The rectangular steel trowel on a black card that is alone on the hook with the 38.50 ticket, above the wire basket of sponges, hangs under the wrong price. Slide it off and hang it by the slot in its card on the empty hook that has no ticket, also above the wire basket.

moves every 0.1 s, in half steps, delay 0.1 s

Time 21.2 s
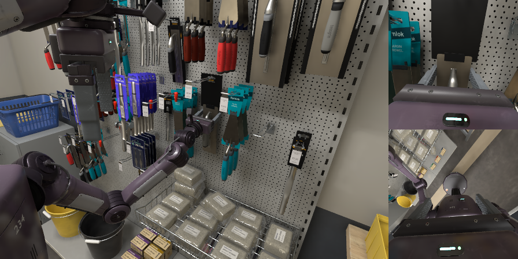C523 R462536324500600499522499402110e434518248 L519581477552476582585501447076e431647394

L460492424502494498500
L460494426502494498500
L458496428500492500500
L458494428500492500500
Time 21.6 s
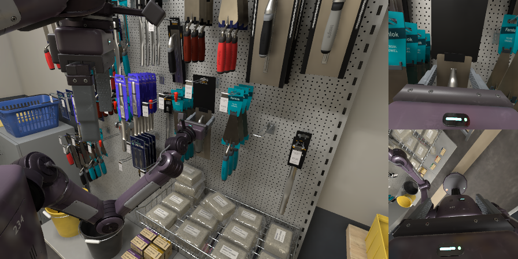C523 R462536324500600499522500402110e435518248 L511580461548476584587501451076e428652387

L460494428500494498500
L465494439
L475494452
L480492462
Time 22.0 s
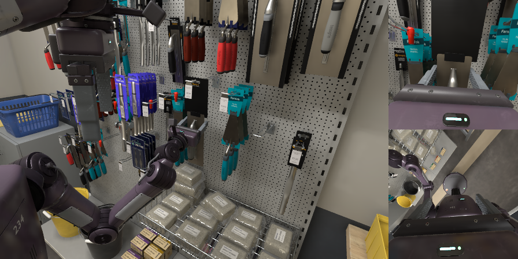C523 R462536324500600499522499402110e435518248 L502580447544476586589500454076e427656380

L483490468
L485488471
L485488471
L485490471e504500496
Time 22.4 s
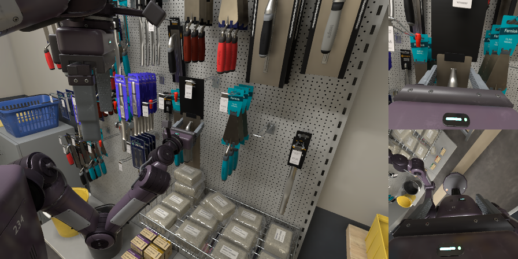C523 R462536324500600499522499402110e435518249 L499578440544476586589500454076e427656377

L485492473
L486492477502498498500
L488496479504498498500
L488500479508500495500
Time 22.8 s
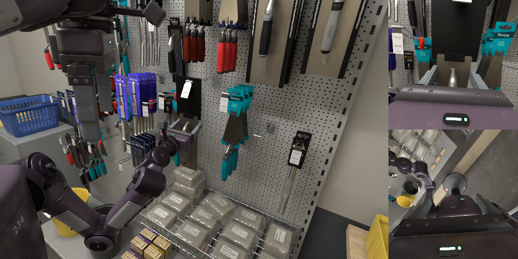C523 R462536324500600499522499402110e435518249 L496577435544475587589500455076e427657375

L488502479510500495500
L490504477512500495500
L489508473512500495500
L490518465512502495500
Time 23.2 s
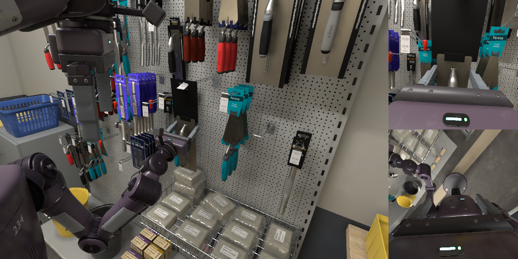C523 R462536324500600499522500402110e435518249 L494578430543468585589500455076e421660375

L499528456510502495500
L529540449506502497500
L558548444502502500500
L570552438496504502500
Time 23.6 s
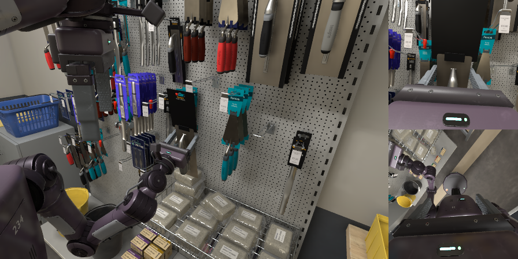C523 R462536324500600499522499402110e435518249 L496585422543462582589500454076e414663373

L572554436490504505500
L570552438488504505500
L570550440488504505500
L575550444489506507500e542480459
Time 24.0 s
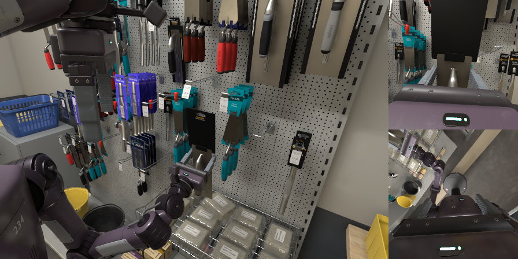C523 R462536324500600499522499402110e435518249 L510596410545466583588500452076e420661362

L579550449489506507500e550474483
L587546467492506505500e555470490
L593538484498506502500e558466496
L595530506e561460502
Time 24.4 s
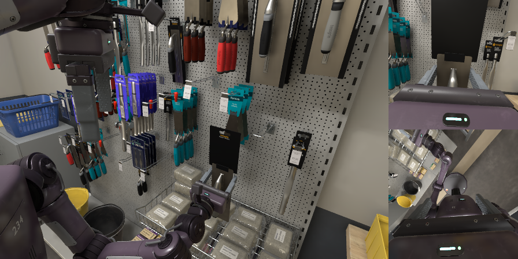C523 R462536323500600500522500402110e435518249 L530609398550475583586500449076e430656356

L591522527e563454503
L569512541
L545502546e536468520
L526496541e527476523
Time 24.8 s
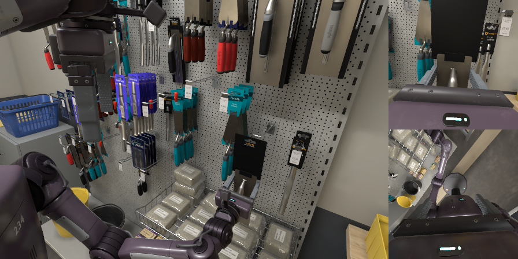C523 R462536323500600499522500402110e434518248 L549615402551475582585501447076e442647357

L516494533e518484516
L508496519e513490509
L503496510
L500496504
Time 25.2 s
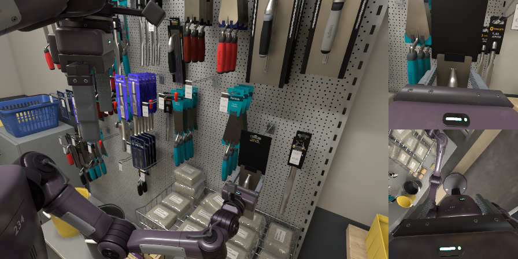C523 R462536324500600499522500402110e434518248 L554615409551475582585500447076e446644360

hold
hold
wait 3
L496498500
hold
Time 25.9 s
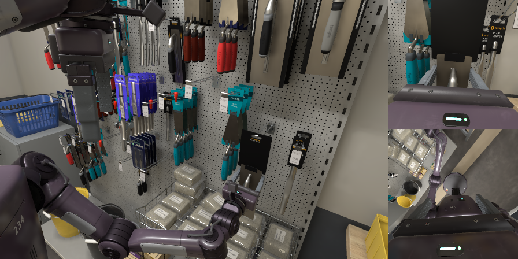C523 R462536323500600499522500402110e434518248 L555615410551475582585501447076e446644361

hold
hold
L500496504
L503498508
L505498510
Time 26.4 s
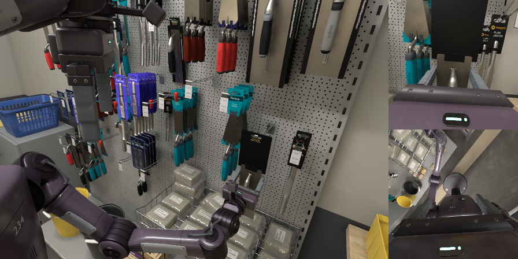C523 R462536323500600499522500402110e434518248 L555615411551475582585501447076e446644361

L505498512
L505496514
L505498514
L508500517
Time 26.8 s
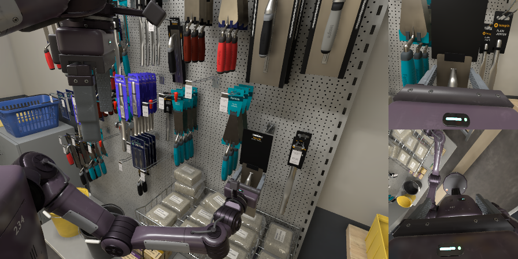C523 R462536324500600499522500402110e434518248 L557615413551475582585501447076e448643362

L510502521
L512504523
L515504525
L515504527
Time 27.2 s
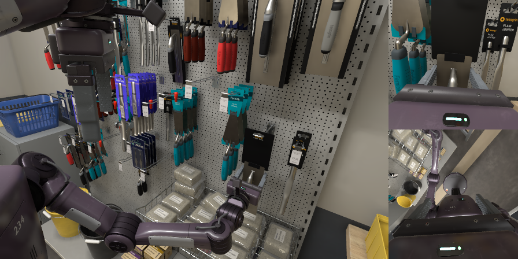C523 R462536324500600499522500402110e434518248 L560616419551475582585501447076e450640363

L515504529
L518500534
L522498536
L520498534
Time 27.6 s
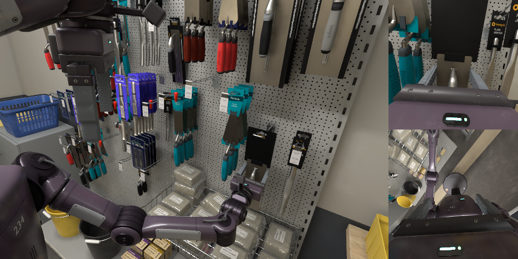C523 R462536324500600499522500402110e434518248 L565617426551475582585500447076e453635365

L515500527
L506498515
hold
hold
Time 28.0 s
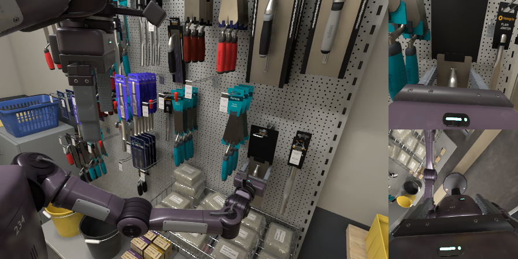C523 R462536324500600499522500402110e434518248 L568618431551475582585500447076e458628367

hold
hold
hold
L496498498500500500530
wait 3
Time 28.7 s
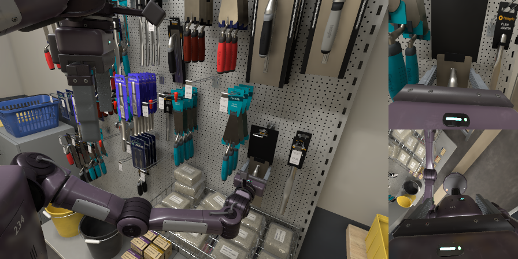C523 R462536324500600499522500402110e434518248 L568618431551476582585500447076e458628367

hold
hold
hold
hold
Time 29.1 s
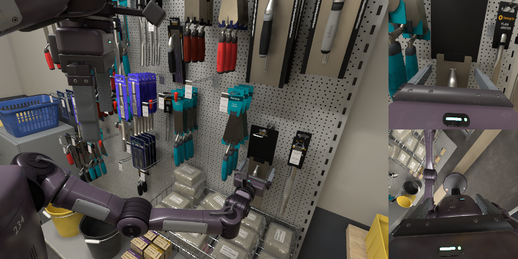C523 R462536324500600499522500402110e434518248 L568618431552476582585501447106e458628367

L489496489
L479496474
L467498455
L455498436
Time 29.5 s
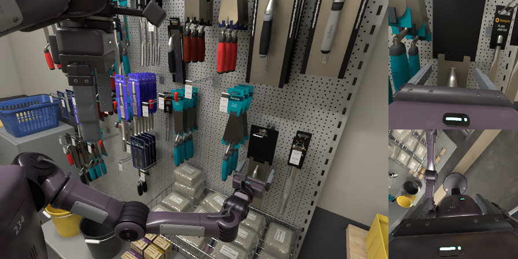C523 R462536324500600499522500402110e434518248 L567618428552476582585501447106e456632366

L447498421
L442496412
L442496410
L445498415e469528471
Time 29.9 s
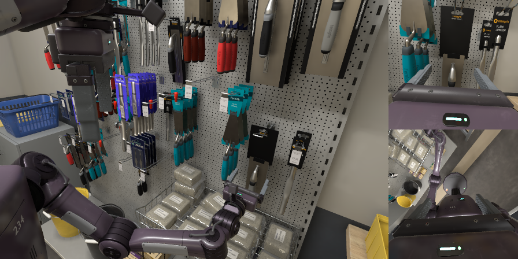C523 R462536323500600499522500402110e434518248 L554618410552476582585501447106e446644361

L457498438
L479498472
hold
hold
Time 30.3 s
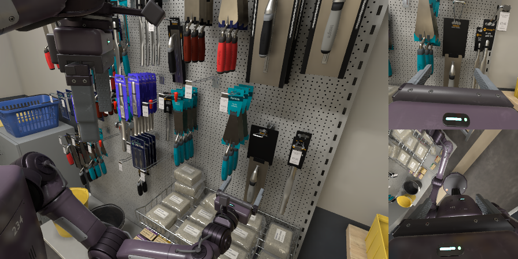C523 R462536323500600500522500402110e435518248 L548618399552476582585501447106e441649357

L498498500
hold
hold
hold
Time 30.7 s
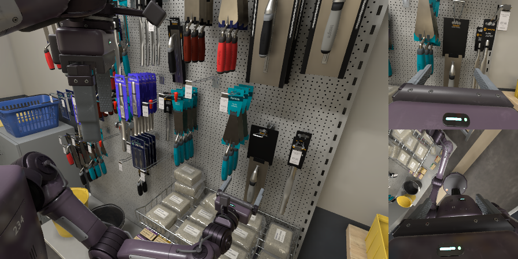C523 R462536323500600499522500402110e435518249 L548618399551476582585501447106e441649356

hold
hold
hold
hold
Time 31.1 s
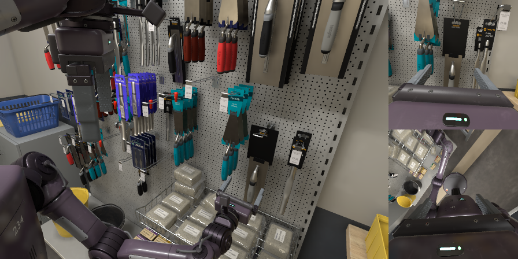C523 R462536323500600500522500402110e435518248 L548618399551476582585501447106e441649356

hold
hold
hold
hold
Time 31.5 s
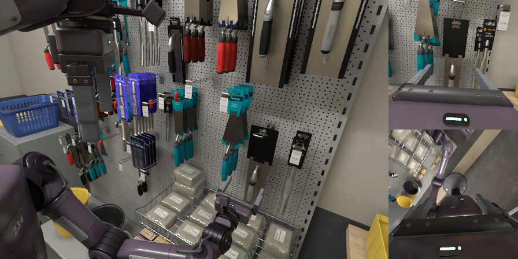C523 R462536323500600500522500402110e435518248 L548618399551476582585501447106e441649356

done
